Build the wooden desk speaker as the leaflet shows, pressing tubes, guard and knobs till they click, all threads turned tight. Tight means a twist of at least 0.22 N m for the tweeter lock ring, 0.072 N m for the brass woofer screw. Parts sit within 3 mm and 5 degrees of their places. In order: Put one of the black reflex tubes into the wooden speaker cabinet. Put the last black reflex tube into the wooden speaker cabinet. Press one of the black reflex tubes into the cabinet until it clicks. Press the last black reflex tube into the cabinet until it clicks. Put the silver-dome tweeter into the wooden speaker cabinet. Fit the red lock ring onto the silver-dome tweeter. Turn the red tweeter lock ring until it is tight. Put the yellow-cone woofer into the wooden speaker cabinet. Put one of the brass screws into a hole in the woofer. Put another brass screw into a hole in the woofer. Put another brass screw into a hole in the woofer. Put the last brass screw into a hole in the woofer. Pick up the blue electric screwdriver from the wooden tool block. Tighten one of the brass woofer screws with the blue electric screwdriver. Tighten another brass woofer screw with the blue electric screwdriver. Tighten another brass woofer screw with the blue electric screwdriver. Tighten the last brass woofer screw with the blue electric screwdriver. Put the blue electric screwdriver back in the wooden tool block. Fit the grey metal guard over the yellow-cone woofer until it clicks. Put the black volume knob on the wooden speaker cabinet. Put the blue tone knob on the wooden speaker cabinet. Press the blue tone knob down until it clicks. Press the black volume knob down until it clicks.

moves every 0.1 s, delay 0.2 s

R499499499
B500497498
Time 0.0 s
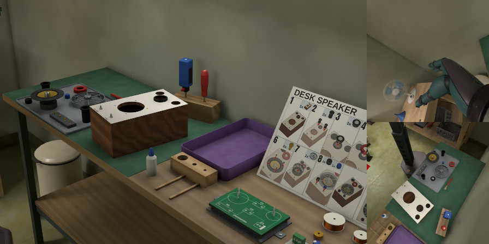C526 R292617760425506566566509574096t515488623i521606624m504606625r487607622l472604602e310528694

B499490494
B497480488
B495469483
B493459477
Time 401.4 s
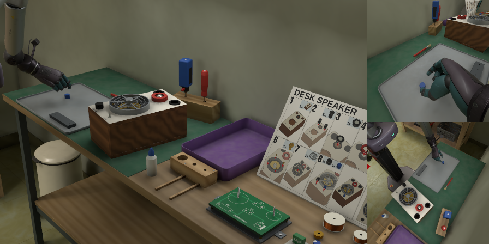C526 R376692732524579556592500460025t515519624i515575625m507544574r490540566l478539560e357572686

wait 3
R500499498
hold
hold
R501508501t500502500i500498500
R503517504t501507499i501494499m500500498r500500498l501501498
R503524506t500502500i500498500m500500501r500499500l501500500
R503524506t500505500i500495500m500500499r500500499l500501499
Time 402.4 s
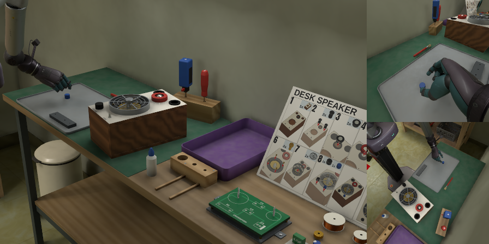C526 R376693732524579556592500460025t515519624i515575625m507544574r490540566l478539560e357573686

R503521505t500500501i500500501m500500501r500500501l500500501
R503517504t500505499i500495499m500500499r500501499l500500499
R502510502t500498500i500502500m499500501r500500501l500500501
hold
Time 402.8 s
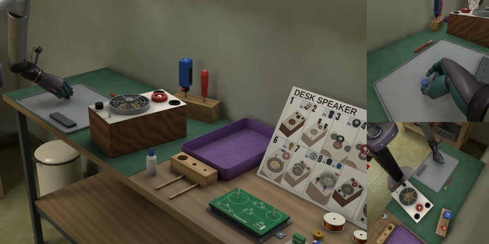C526 R377702735525579556592499460018t515524624i515570625m507544573r490540565l479539559e357581688

hold
Rm500500501
hold
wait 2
Rt500504500i500496500
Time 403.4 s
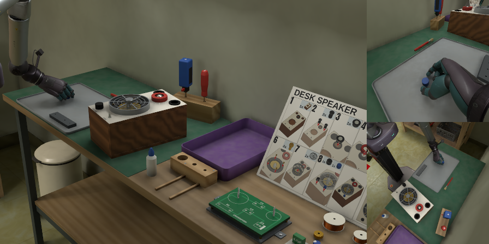C526 R378704735524579556592499460020t515522624i515572625m506544574r490540566l478539560e357584689

hold
Ri500496500
Rt500503500i500496500
Rt500503500i500496500
Ri500496500
Rt500503500i500496500
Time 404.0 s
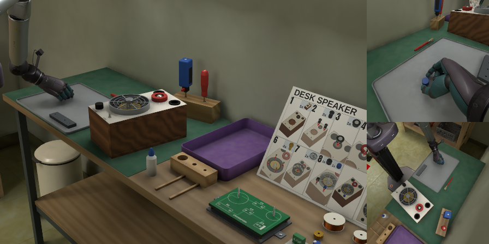C526 R378704735524579556592499460014t515526624i516568625m506544574r490540566l478539560e357584689

Rt500503500i500496500
Rt500503500i500495500
Ri500497499m500500499
Rt500506498i501493497m500500497r500500497l501500498
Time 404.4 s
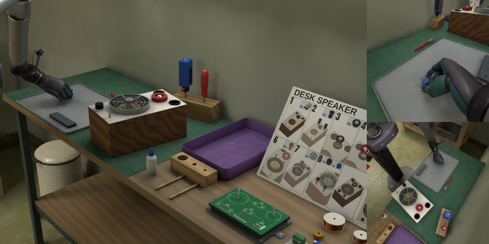C526 R378704735524579556592499460010t515529624i516564626m506544574r490540566l478539560e357584689

Ri501494498
R500493497500501500500t500509498i501493498m500500497r500500497l501500497
R502482494500502500500m500500497r500500497l501500497
R507472484500504500500m500500497r500500497
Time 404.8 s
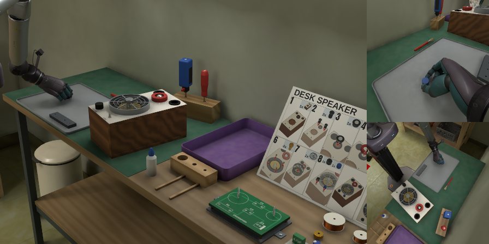C526 R378704735524579556592499460009t515529624i516562625m506544572r490540564l479539558e357584689

R515467469501507500500t501507498m500500497r500500497l500500498
R523467456501510500500m500500497r500500497l500500498
R527471448500511500500
R528475445500511500500m500500497r500501498l500501498
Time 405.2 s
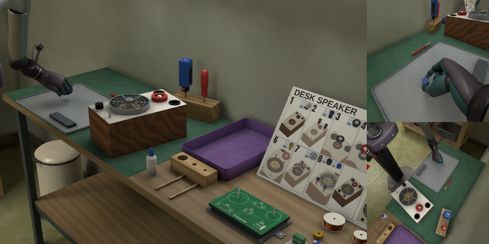C526 R380696731527579555590500456008t515530624i516562625m506544569r490540561l479539555e359576687

R528477444500511500500
R528477444500511500500
R528478444500512500500r499501499l500501499
R528478444500512500500
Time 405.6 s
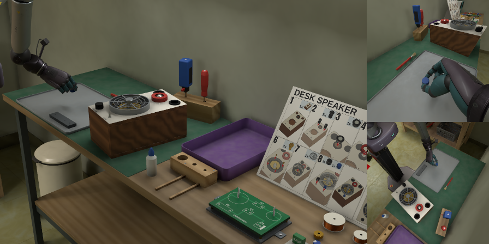C526 R390687712533579551584500445008t515530624i516562625m506544565r490541558l479540553e366565680

R528478444500512500500
R528478444500511500500
R528478444500511500500
R528478443499511500500
